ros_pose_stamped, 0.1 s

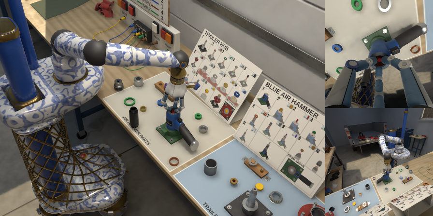R 345 -414 149, -6 2 -100, -83 -56 4, 17, tips 0 -14 145, 14 9 146, -16 9 147. Base. Camera -378 -1334 1231, 43 60 -68, 81 -58 0
pose: {position: {x: 0.3450, y: -0.4137, z: 0.1490}, orientation: {x: 0.883, y: -0.468, z: -0.031, w: 0.004}}
gripper: {position: 0.0166}
thumb: {thumb_x: 0.0000, thumb_y: -0.0141, thumb_z: 0.1446}
index: {index_x: 0.0141, index_y: 0.0085, index_z: 0.1456}
middle: {middle_x: -0.0158, middle_y: 0.0093, middle_z: 0.1468}
base: {forward: 0.0000, left: 0.0000, turn_left: 0.000}

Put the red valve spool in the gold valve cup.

pose: {position: {x: 0.3464, y: -0.4135, z: 0.1518}, orientation: {x: 0.883, y: -0.468, z: -0.032, w: 0.004}}
gripper: {position: 0.0222}
thumb: {thumb_x: 0.0000, thumb_y: -0.0178, thumb_z: 0.1467}
index: {index_x: 0.0181, index_y: 0.0105, index_z: 0.1476}
middle: {middle_x: -0.0161, middle_y: 0.0093, middle_z: 0.1471}
base: {forward: 0.0001, left: -0.0001, turn_left: 0.001}
